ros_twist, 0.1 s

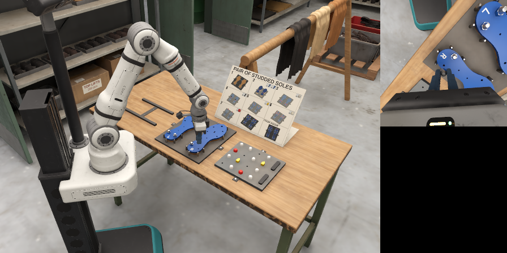R 468 94 75, 1 0 -100, 2 100 0, 15. Base. Camera 228 -1059 1022, 14 79 -59, 99 -17 0

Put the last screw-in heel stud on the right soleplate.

twist: {linear: {x: 0.001, y: 0.001, z: -0.053}, angular: {x: 0.00, y: 0.00, z: 0.00}}
gripper: {position: 0.000}
cmd_vel: {linear: {x: 0.000, y: 0.000}, angular: {z: 0.00}}
